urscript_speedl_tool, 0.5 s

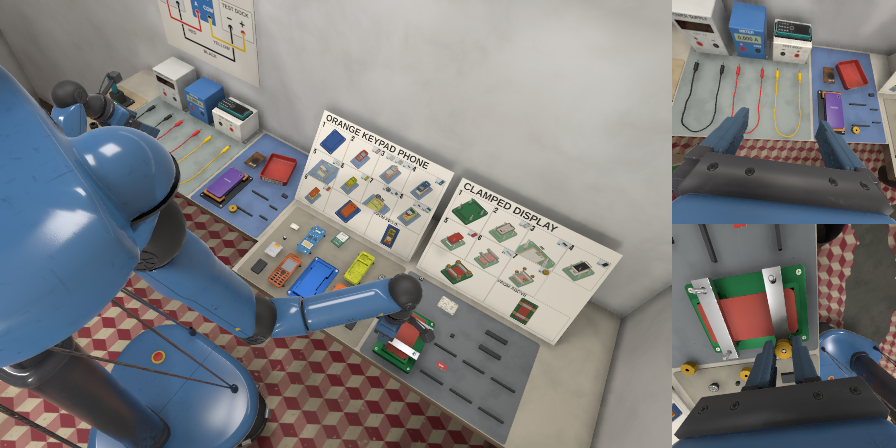R 208 1022 425, 0 100 0, -51 0 -86, 25. L -487 850 958, 41 77 50, 78 0 -63, 94. Base. Camera 1879, 6 80 60, 100 -8 0

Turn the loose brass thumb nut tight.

speedl(in_tool([0.000, 0.000, 0.000, 0.00, 0.00, 2.18]), a=5) # right
rq_move(223) # right
speedl(in_tool([0.000, 0.000, 0.000, 0.00, 0.00, 0.00]), a=5) # left
rq_move(0) # left
set_base([0.000, 0.000, 0.000])
